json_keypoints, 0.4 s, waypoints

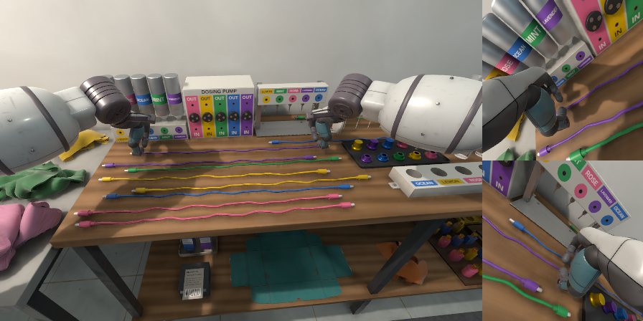R 884 -328 818, 3 -15 -99, 100 -1 3, 4, tips 24 40 133, 27 76 136, 9 54 93. L 892 276 819, 1 15 -99, -100 1 -1, 5, tips 24 -40 134, 26 -76 136, 9 -54 93. Base. Head -5 38. Camera 262 -7 1247, 78 -6 -62, -8 -100 0
{"right": {"points": [880.0, -310.8, 936.5, 872.0, -328.2, 817.4, 896.1, -328.4, 818.3], "thumb": [23.8, 40.5, 133.2], "index": [26.7, 75.6, 135.6], "middle": [8.6, 54.3, 93.4]}, "left": {"points": [891.0, 258.2, 937.4, 879.5, 276.0, 818.7, 904.4, 275.7, 818.8], "thumb": [24.4, -40.1, 133.5], "index": [26.5, -76.4, 135.6], "middle": [8.6, -54.4, 93.1]}, "base": [0.0, 0.0, 0.000], "head": [-0.080, 0.666]}

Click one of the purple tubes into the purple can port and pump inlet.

{"right": {"points": [879.1, -307.1, 916.5, 871.2, -325.2, 797.5, 895.6, -325.3, 798.5], "thumb": [23.9, 39.7, 133.8], "index": [26.7, 75.8, 135.7], "middle": [8.1, 54.3, 93.2]}, "left": {"points": [890.9, 254.2, 917.3, 879.2, 273.0, 798.7, 904.5, 272.8, 798.8], "thumb": [24.2, -39.7, 133.3], "index": [26.2, -76.3, 136.0], "middle": [8.6, -54.0, 93.0]}, "base": [0.0, -0.2, 0.000], "head": [-0.079, 0.666]}
